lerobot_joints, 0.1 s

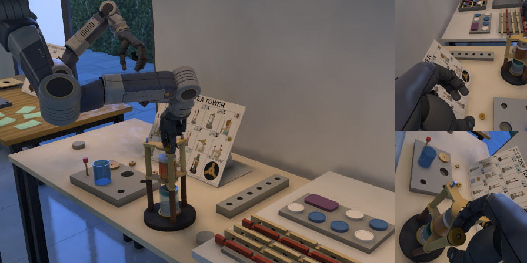R joints 63 58 -76 66 92 -88 -90, 467 -315 266, 0 0 -100, 2 100 0, 30, tips 15 24 124, 24 70 125, 6 69 125, -10 40 66, -21 39 59. L joints 26 32 -14 98 53 -107 -13, 464 157 396, -24 -35 -91, -82 58 0, 32, tips 15 -24 124, 24 -70 125, 6 -70 125, -10 -40 66, -21 -39 60. Torso joints 736. Base. Camera 131 -1524 772, 31 89 -35, 94 -33 -2
{"right_j1.pos": 63.0, "right_j2.pos": 57.7, "right_j3.pos": -76.1, "right_j4.pos": 66.4, "right_j5.pos": 92.0, "right_j6.pos": -88.0, "right_j7.pos": -90.2, "right_grip.pos": 32, "right_thumb_x.pos": 15.1, "right_thumb_y.pos": 24.0, "right_thumb_z.pos": 124.3, "right_index_x.pos": 24.0, "right_index_y.pos": 69.7, "right_index_z.pos": 124.9, "right_middle_x.pos": 6.5, "right_middle_y.pos": 69.1, "right_middle_z.pos": 125.2, "right_ring_x.pos": -10.1, "right_ring_y.pos": 40.4, "right_ring_z.pos": 65.9, "right_little_x.pos": -21.2, "right_little_y.pos": 38.8, "right_little_z.pos": 59.3, "left_j1.pos": 26.2, "left_j2.pos": 32.5, "left_j3.pos": -14.0, "left_j4.pos": 98.0, "left_j5.pos": 53.4, "left_j6.pos": -107.2, "left_j7.pos": -13.1, "left_grip.pos": 33, "left_thumb_x.pos": 14.7, "left_thumb_y.pos": -23.5, "left_thumb_z.pos": 124.2, "left_index_x.pos": 23.6, "left_index_y.pos": -70.2, "left_index_z.pos": 125.5, "left_middle_x.pos": 6.1, "left_middle_y.pos": -70.1, "left_middle_z.pos": 124.7, "left_ring_x.pos": -9.8, "left_ring_y.pos": -40.1, "left_ring_z.pos": 65.9, "left_little_x.pos": -21.2, "left_little_y.pos": -38.8, "left_little_z.pos": 59.7, "t1.pos": 736.2, "forward.pos": 0.0, "left.pos": 0.0, "turn_left.pos": 0.0}

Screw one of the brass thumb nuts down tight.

{"right_j1.pos": 52.5, "right_j2.pos": 62.9, "right_j3.pos": -77.4, "right_j4.pos": 55.2, "right_j5.pos": 94.6, "right_j6.pos": -99.2, "right_j7.pos": -112.6, "right_grip.pos": 31, "right_thumb_x.pos": 15.3, "right_thumb_y.pos": 24.3, "right_thumb_z.pos": 124.3, "right_index_x.pos": 24.0, "right_index_y.pos": 69.7, "right_index_z.pos": 124.9, "right_middle_x.pos": 6.5, "right_middle_y.pos": 69.2, "right_middle_z.pos": 125.2, "right_ring_x.pos": -10.1, "right_ring_y.pos": 40.4, "right_ring_z.pos": 65.8, "right_little_x.pos": -21.0, "right_little_y.pos": 38.9, "right_little_z.pos": 59.4, "left_j1.pos": 26.3, "left_j2.pos": 32.5, "left_j3.pos": -14.0, "left_j4.pos": 98.0, "left_j5.pos": 53.5, "left_j6.pos": -107.3, "left_j7.pos": -13.0, "left_grip.pos": 33, "left_thumb_x.pos": 14.8, "left_thumb_y.pos": -23.6, "left_thumb_z.pos": 124.3, "left_index_x.pos": 23.7, "left_index_y.pos": -71.0, "left_index_z.pos": 125.4, "left_middle_x.pos": 6.1, "left_middle_y.pos": -69.5, "left_middle_z.pos": 124.7, "left_ring_x.pos": -9.9, "left_ring_y.pos": -40.3, "left_ring_z.pos": 65.4, "left_little_x.pos": -20.9, "left_little_y.pos": -38.8, "left_little_z.pos": 59.7, "t1.pos": 735.9, "forward.pos": -0.1, "left.pos": 0.0, "turn_left.pos": 0.0}
